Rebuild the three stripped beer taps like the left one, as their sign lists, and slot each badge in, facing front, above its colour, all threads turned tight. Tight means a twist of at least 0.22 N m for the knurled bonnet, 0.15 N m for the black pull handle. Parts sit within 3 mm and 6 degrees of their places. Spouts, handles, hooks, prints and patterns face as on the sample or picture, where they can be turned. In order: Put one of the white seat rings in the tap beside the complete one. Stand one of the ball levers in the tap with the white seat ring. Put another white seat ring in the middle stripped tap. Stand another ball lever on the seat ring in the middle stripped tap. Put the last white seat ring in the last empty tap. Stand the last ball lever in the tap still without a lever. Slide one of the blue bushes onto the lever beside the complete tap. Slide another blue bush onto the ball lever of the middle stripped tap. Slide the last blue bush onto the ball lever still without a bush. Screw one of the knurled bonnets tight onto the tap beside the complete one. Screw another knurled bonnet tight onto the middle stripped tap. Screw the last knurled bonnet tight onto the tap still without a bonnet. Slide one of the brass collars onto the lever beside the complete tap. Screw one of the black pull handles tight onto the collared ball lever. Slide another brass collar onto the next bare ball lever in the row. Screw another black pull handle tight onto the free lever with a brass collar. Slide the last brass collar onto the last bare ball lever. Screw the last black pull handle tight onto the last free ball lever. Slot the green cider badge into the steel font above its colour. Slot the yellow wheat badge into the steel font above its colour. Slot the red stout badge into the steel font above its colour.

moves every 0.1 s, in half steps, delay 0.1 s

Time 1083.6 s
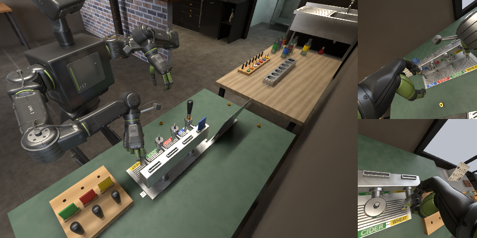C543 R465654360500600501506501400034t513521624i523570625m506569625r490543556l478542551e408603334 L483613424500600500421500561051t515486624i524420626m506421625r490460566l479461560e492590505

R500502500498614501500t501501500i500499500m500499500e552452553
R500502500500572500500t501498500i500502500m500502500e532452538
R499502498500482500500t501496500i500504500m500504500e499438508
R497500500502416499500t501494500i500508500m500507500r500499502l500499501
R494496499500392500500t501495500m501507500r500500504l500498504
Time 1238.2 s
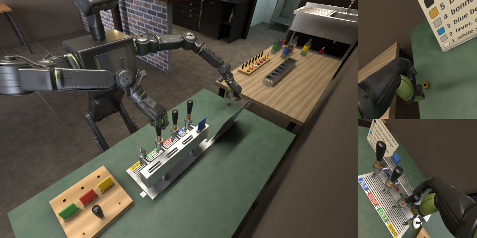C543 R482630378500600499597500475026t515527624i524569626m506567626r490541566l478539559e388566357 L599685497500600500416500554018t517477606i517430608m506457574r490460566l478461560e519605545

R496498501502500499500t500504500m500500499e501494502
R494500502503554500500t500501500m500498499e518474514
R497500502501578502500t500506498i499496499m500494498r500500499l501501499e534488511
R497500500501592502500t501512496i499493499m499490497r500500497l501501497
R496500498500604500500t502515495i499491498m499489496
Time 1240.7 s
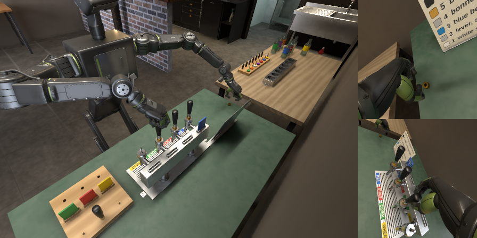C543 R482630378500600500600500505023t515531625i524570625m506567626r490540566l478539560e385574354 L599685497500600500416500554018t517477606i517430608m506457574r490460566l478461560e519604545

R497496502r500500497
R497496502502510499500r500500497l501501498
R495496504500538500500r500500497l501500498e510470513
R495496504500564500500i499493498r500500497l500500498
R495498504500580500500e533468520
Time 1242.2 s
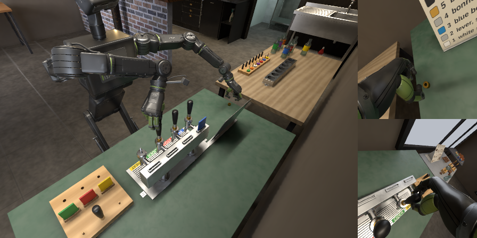C543 R482630379500600501461501408021t515529625i524567625m506564625r490542556l478542551e422563376 L599685497500600500416500554018t517477606i517430608m506457574r490460566l478461560e519604545

R493500495498510501500t501498499i500505500m500504500r500499500e510484523
R496498495499430498500t502496500i500507500m500507500r500499500e470466491
R493498495500394500500t502495500i500503500r500499502l500500502e446474464
R494498499500388500500t500496500m500504500r500499506l501499505e436488451
R497496500502388499500
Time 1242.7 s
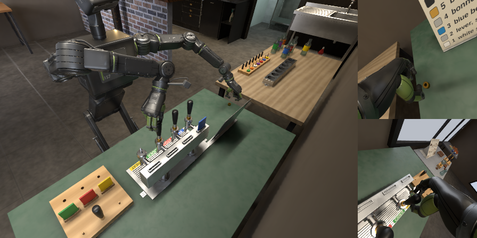C543 R482630378500600500469500405033t516523624i524573625m506570625r490541557l478541552e421560377 L599685497500600500416500554018t517477606i517430608m506457574r490460566l478461560e519604545

R498496501500392497500t499499500l500500503
R498496501499392498500t499500500r500500502l500500502
R497496502500390500500t499505500i500497500m500495500r500500504l501499503e415518450
R496498501502392499500t500505500
R496498498500396497500t500504500i500497500m500495500e429528464
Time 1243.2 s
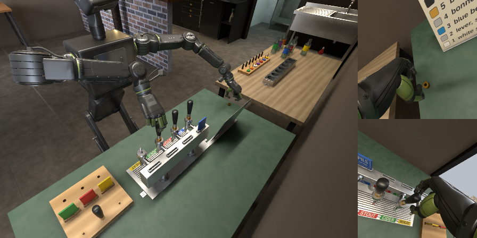C543 R482630378499600500567500426034t515522624i524571625m506571625r490540564l478540558e399562362 L599685497500600500416500554018t517477606i517430608m506457574r490460566l478461560e519604545

R497498500500408497500t500504500i499502500m500498500
R498496501502420499500m500501500
R498496501500430500500t500504500i500501500
R498496501499458498500t500504500i500501500
hold
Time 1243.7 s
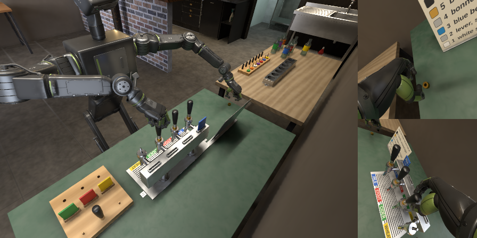C543 R482630378500600500600500500027t515529624i523572625m506569625r490540566l479539560e386571355 L599685497500600500416500554018t517477606i517430608m506457574r490460566l478461560e519605545

Rt500502499i500499500m500498499
Rt501507498i500496500m500495499r500500498l500500498
Rt501508498r500500497
Rt501505499i500498500m500496499l501500497
R496500498t500506499i500499500m500495499r500500497
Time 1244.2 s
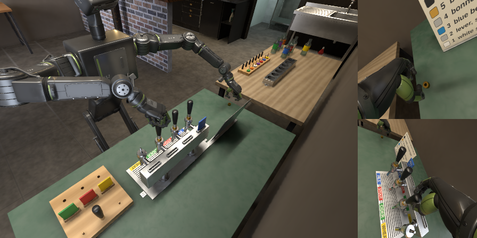C543 R482630378500600500600500506023t515531624i524569625m506568625r490540564l479539558e385572354 L599685497500600500416500554018t517477606i517430608m506457574r490460566l478461560e519605545

R495500497t500507498i500498499m500494498r500500497l501501497
Rt500509497i499497499r500500497
Rt500510497m500493497r500500497l500500498
Rt500510497i499496499r500500497l500500498
Rt500512497m500492498l500500498
R496500498500520500500t501520493i499491498m499488496r499501498l500501498
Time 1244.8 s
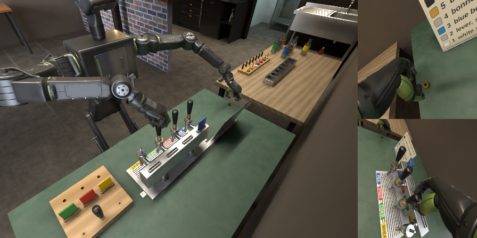C543 R482630378500600500600500506022t516532624i523569625m506568625r491540559l479540553e385572354 L599685497500600500416500554018t517477606i517430608m506457574r490460566l478461560e519605545

R496500498500550500500t502527489i499488497m499484494e514462517
R496500498500568500500l500501499
R496500498500574500500i499487497m500484494r500501499l500501499
R498500497501576502500
R496500495501574502500r500501499
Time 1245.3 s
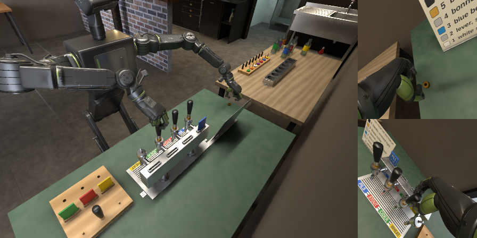C543 R482630378500600500590500456020t516533624i524568625m507567625r490541557l478541551e389565358 L599685497500600500416500554018t517477606i517430608m506457574r490460566l478461560e519605545

R495502497498574501500
R495502497498574501500e564474539
R495502494498576501500
R495502494500576500500
R493502495501576502500t501529488i498490497m499486494r500501499
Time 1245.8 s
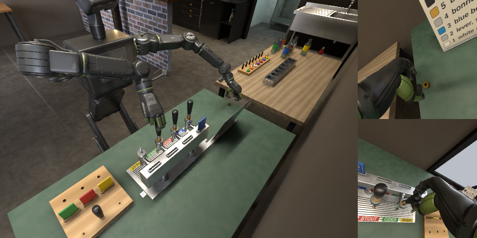C543 R482630379501600500540499409020t517531624i524567625m507566625r490542556l478541551e404558367 L599685497500600500416500554018t517477606i517430608m506457574r490460566l478461560e519604545

R492502493500574503500
R492502493500574503500
R492502493500576503500
R492502493501576502500e551514536
R489502493501574502500
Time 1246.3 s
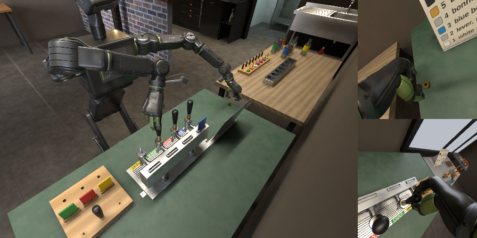C543 R483630379501600500472500404020t515531624i524566624m507566625r490543556l478541551e419559376 L599685497500600500416500554018t517477606i517430608m506457574r490460566l478461560e519604545

R489502493500576503500
R489502496500576503500t506530488i498493498m498487495
R488502497500556503500e530532512
R488502497500526503500t510530488e515522503
hold
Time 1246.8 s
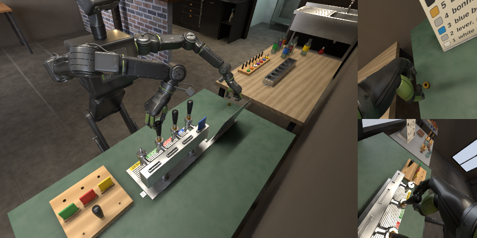C543 R483630378500600500424500435019t509531624i524565624m506564624r490543556l478541551e429565382 L599685497500600500416500554018t517477606i517430608m506457574r490460566l478461560e519604545

R489502496500502500500t512531487
hold
R496498498500500500500t512531487m500490496
hold
hold
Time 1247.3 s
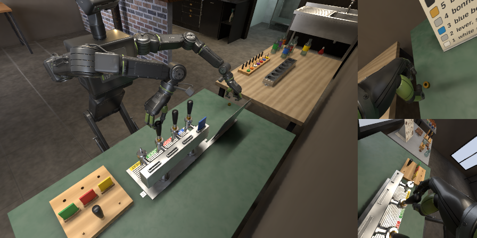C543 R483630379501600499423500436019t511531624i524566624m505564624r490543556l478541551e429566382 L599685497500600500416500554018t517477606i517430608m506457574r490460566l478461560e519604545

Ri498491497
hold
R497498500500500500500
Rt512530487
hold
hold
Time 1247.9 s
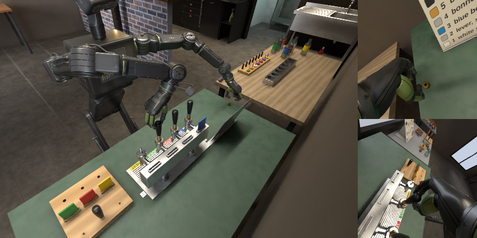C543 R483630379501600499423500436019t512532623i524567624m505564625r490543556l478541551e429566382 L599685497500600500416500554018t517477606i517430608m506457574r490460566l478461560e519604545

R497498500500500500500t513530487i497489497
hold
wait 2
Rt510523492i498491498m500492497
Rt504508498i499497499m500497499
Rt500499500i500501500m500501500
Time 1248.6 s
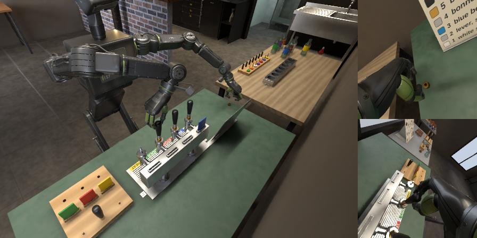C543 R483630379501600499424500436019t512532623i524567625m505564625r490543556l478541551e430566383 L599685497500600500416500554018t517477606i517430608m506457574r490460566l478461560e519604545

Rt500497500i500503500m500503500
Rt501496500i500505500m500505500
Rt503491500i500507500m501507500r500500503l500500503
Rt504492500i500503500m501504500r500499503l500499503
Rt502495500i500498500r500498507l501498506
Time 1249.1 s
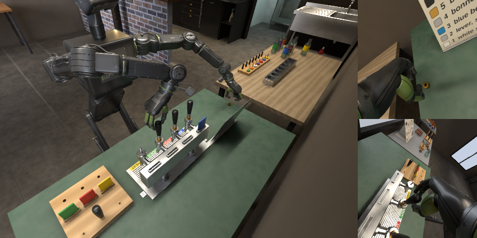C543 R483630379501600499423500436031t513526624i524573625m505570625r490543556l478541552e430566383 L599685497500600500416500554018t517477606i517430608m506457574r490460566l478461560e519604545

R496498501t501499501i500497501r500499503
R492500496r500500502l500500503
R488502491501492502500t500501500r500500502l500500502
R489500493501454502500
R493498498500412500500r500500502
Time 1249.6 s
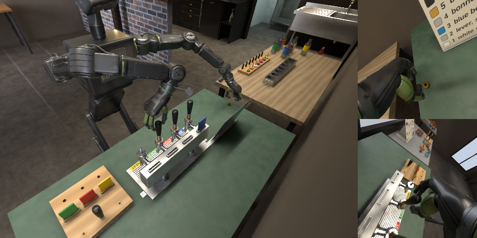C543 R482631378500600500428500431035t515522624i524572626m506572625r490541563l478540558e427564381 L599685497500600500416500554018t517477606i517430608m506457574r490460566l478461560e519604545

R496496501500394500500r500500502l500500501
R496496501500390500500
R496498501502390499500e430482456
R496498501502392499500r500499501
R497498500500392500500
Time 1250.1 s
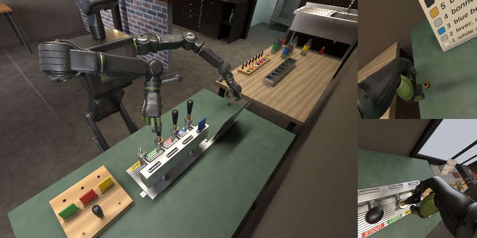C543 R482630378500600500510500400035t515522624i524571626m506572625r490541565l478539559e413559372 L599684497500600500416500554018t517477606i517430608m506457574r490460566l478461560e519604545

R497498500499392498500
R496498501502394499500
R496498501502396499500t500504500i500494499m500496500e429528464
R497496500500408497500
R499496498500420497500i500499500m500496501
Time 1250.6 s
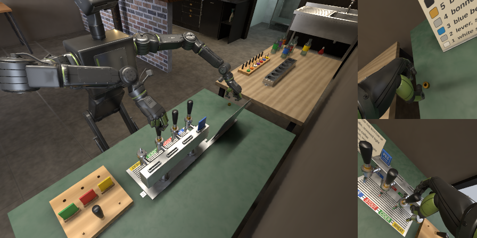C543 R482631378499600500590500456033t515523624i524571626m506571625r490540566l478539559e391564358 L599685497500600500416500554018t517477606i517430608m506457574r490460566l478461560e519604545

R499498498502430499500t500504500m500496500
R497498500502456499500m500501500e493520491
R496498501500484500500t500503501
Rt500503500
Rt500504500
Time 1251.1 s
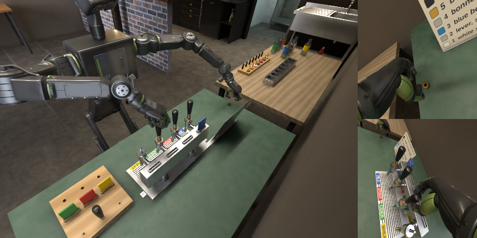C543 R482630378501600500600499506026t515528624i524570626m506569625r490540566l478539559e385570355 L599684497500600500416500554018t517477606i517430608m506457574r490460566l478461560e519604545

R497498500t500505500
hold
R497498500500502500500t501509497i499494498m500495498r500500499
R497500500500528500500t502520492i499488497m500489496r500500497l501500498
R497500500500556500500t503529487i498483495m500485494
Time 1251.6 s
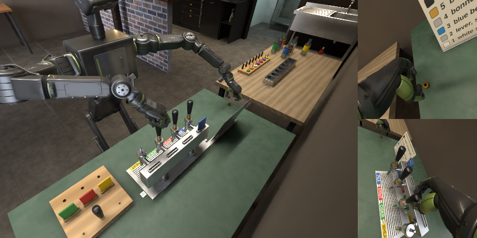C543 R482630378500600500600500502022t515532624i524569625m506569625r490540565l478539559e385570355 L599685497500600500416500554018t517477606i517430608m506457574r490460566l478461560e519604545

R497498500500570500500r500500497l501500497
R496498498500574500500m499485495r500500497
R496498495500576500500t509527488i497487496r500500497l500500498
R495498494500574500500t513527488m499484494r500500497l500500498
R495498497500474500500
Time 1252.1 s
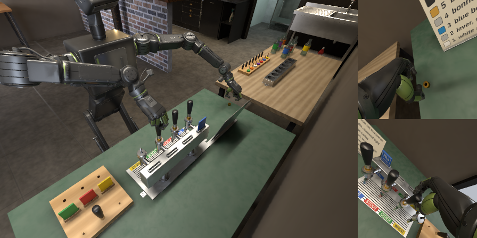C543 R482630379501600500581500442018t507534623i525566625m507569625r490540561l479540555e393561361 L599685497500600500416500554018t517477606i517430608m506457574r490460566l478461560e519604545

Rt515527488r500501497l500501498
hold
Rt510528488i497485496m499486495l500501498
Rr499501499l500501498
R500498503500500500500
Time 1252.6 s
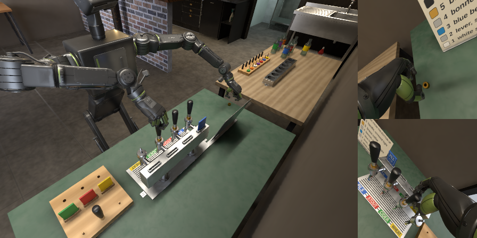C543 R482630378500600500591500458019t513534623i525568625m506567625r491541557l479541552e390563359 L599684497500600500416500554018t517477606i517430608m506457574r490460566l478461560e519604545

hold
Rt510528488r500501499
hold
Rt507519493i498490497m500491496 L497502502
R497498502500502500500t502505499i499498500m500498500 L492516506
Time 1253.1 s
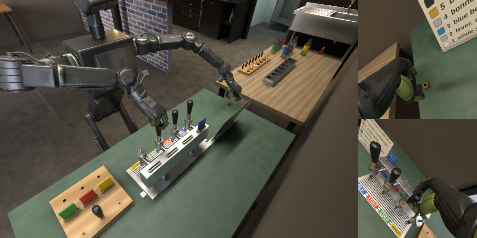C543 R482630378501600500591499458019t513533623i525567625m506567625r490542556l478541551e390563359 L599685497500600500416500554018t517477606i517430608m506457574r490460566l478461560e519604544

R496498501500504500500t500499500i500502500m500501500r500499501 L488528507
Rt500497500i500504500m500503500 L489534506
Rt501491500i500506500m500506500r500499501l500500501 L490536503
R497498500t502488500i499507500m500508500r500500503l500500503 L491532502
R497492500t502491500i499503500m500505500r500499503l500499503 L494526499t501495500i501505500
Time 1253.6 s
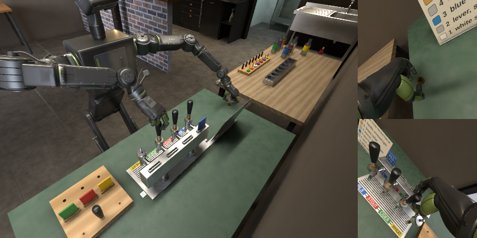C543 R482630379500600500590499457035t513524624i525574625m506574625r490541558l478541552e391563359 L596695498500600500416500554018t517477606i517430608m506457574r490460566l478461560e520608543

R497474500i499499500m500499500r500499507l501498505 L497518500
R497456500l500499503 L497512500i500505500
R496450501l500500503 Lt500498500i500505500
R496452501t500500501r500500502l500500502 Li501505500
R497462500 Lt500498500i501505500
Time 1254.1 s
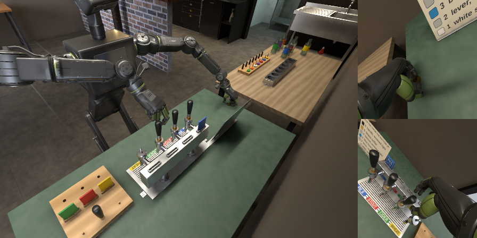C543 R482622379501600500590499457039t515520624i524573625m506573625r490540565l478540557e389560360 L596698498500600500416500554010t518472607i518437608m506457574r490460566l478461560e520610542

R497476500 Lt500501499i500501499
Rl501500501 Lt500498498i500502498r500500499l501500499
R497496500 Lt500496498i500504497m500500497r500500497l501500497
Rl500499501 Lt501494498i501505497
Li501505498m500500497r500500497l501500497
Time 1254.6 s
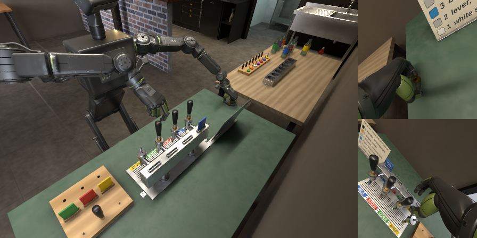C543 R482618379500600500590500457038t515520625i524573625m506573625r490540566l479540559e388558361 L597698498500600500416500554008t517470606i518439607m506457572r490460564l479461558e520610542

Lt500495498i501507498m500500497r500500497l501499497
Lt500495498m500500497r500500497
R492498493t500499500i500501500m500501500 L496490498m500500497r500500497l500500498
R481498476500502500500 L495472497m500500497r500500497l500500498
R467498457500506500500e464504490 L487450490
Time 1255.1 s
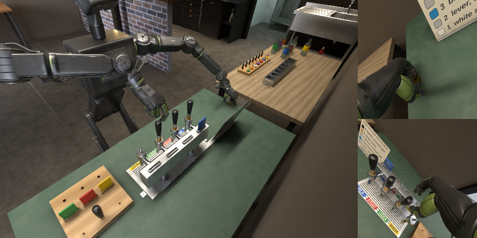C543 R481618376500600500590500456040t514520625i524574625m506574625r490540566l478539560e386559360 L596696498500600500416500554007t518470607i518438608m506457567r491460559l479461553e520608543

R449500435500508500500i500501500e446510486 L473432475500502500500m500500497r499499498l500499498
R441504422500508500500e434520483 L460422462500504500500
R435510414500510500500 L452418451502506499500
R437514413500510500500 L446420448500508500500m500499499r500499499l500499499
R438522414500510500500 L445422446500510500500
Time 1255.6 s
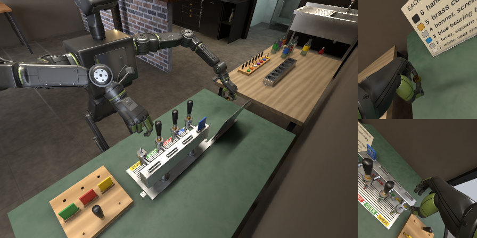C543 R467619358500600500586500449040t514519625i524575625m506574625r490540566l478539560e372563357 L588678489500600500418500557007t518470607i518438608m506457564r490459557l479459552e517602550

R439528416500512500500 L446422444500508500500
R439534416498512501500e446532496 L444424442500508500500m500499499r500498499
R440540417498512501500e453530499 L444424445501508502500
R443546420499512498500e456534499 L443424443500506503500
R442552423499510498500 L442424442498506501500
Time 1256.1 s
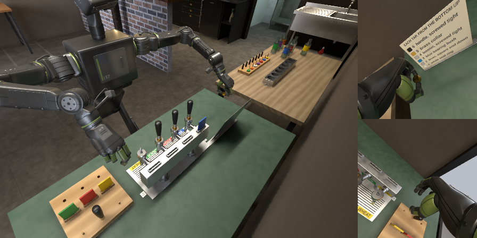C543 R451629335500600500580500440040t514519625i524575625m506574625r490540566l478539560e356573355 L573658474500600500422500563008t518470607i518438608m506455563r490457556l478459551e514599553

R445558426500510500500 L443426443500508500500
R447562430500510500500 L442426442500508500500
R454562435500510500500 L440430440500506500500
R459558441500510500500 L439434438501506502500e522482463
R463548450497508500500e489528499 L438438437501508502500e522476457
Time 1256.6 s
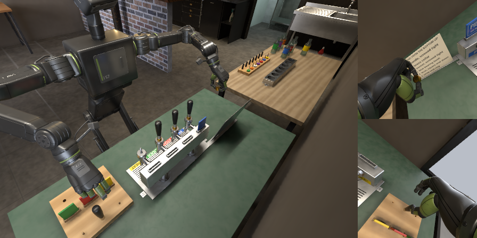C543 R437646316500600501574501433040t514519625i524575625m506574625r490540566l478539560e347583355 L557639457500600500426500567008t518470607i518438608m506455563r490457556l478459551e518596548

R470536462497506500500 L435442434498508501500
R479524476500504500500 L431450432498508501500
R487512487500502500500 L430456430500508500500
R495506497 L429464429500508500500
L428470427500506500500
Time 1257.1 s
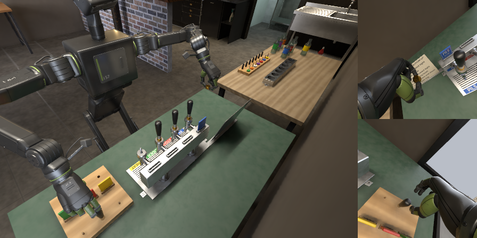C543 R430654308500600500571500430040t514519625i524575625m506574625r490540566l478539560e345588355 L539625438500600500431500573008t518470607i518438608m506455563r490457556l478459551e524590534

L426476426498506501500e516472416
L426482426498508501500e510470416
L424488425500508500500
L424494425500506500500
L425498424498506501500
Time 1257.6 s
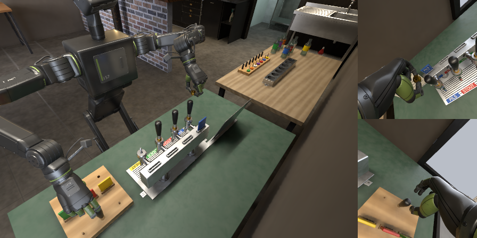C543 R430654308500600500571500430040t514519625i524575625m506574625r490540566l478539560e345588355 L519620417500600500436500577008t518470607i518438608m506455563r490457556l478459551e528583511

L425498424498508501500
L426498426500508500500e482482405
R500496503 L426498426500506500500e474480406
L425496427498506501500e467484406
L425498427498506501500
